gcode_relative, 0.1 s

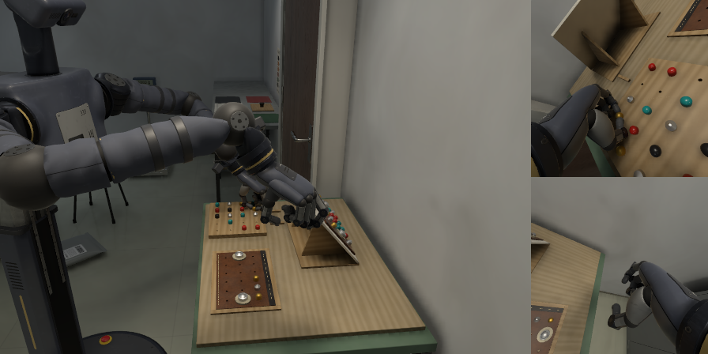R 701 -220 254, 0 0 -100, 100 0 0, 28, tips 16 17 107, 16 77 108, 6 43 74, -10 40 66, -21 39 59. L 513 267 20, 0 0 -100, -99 15 0, 2, tips 18 -34 105, 19 -58 107, 6 -43 72, -10 -40 64, -21 -39 57. Base. Camera 782 -857 625, -19 90 -39, 98 21 1

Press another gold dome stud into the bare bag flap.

T1 G91 G1 X0.0 Y0.0 Z0.0 A0.0 B0.0 C0.0 S28.4
T2 G91 G1 X0.1 Y0.0 Z0.7 A0.0 B0.0 C0.0 S0.0
T2 M100 (thumb) 0.3 -1.1 0.3
T2 M100 (index) 0.3 2.2 0.4
T2 M100 (middle) 0.0 0.0 -1.2
T2 M100 (ring) 0.0 0.0 -1.2
T2 M100 (little) 0.0 -1.0 -1.8
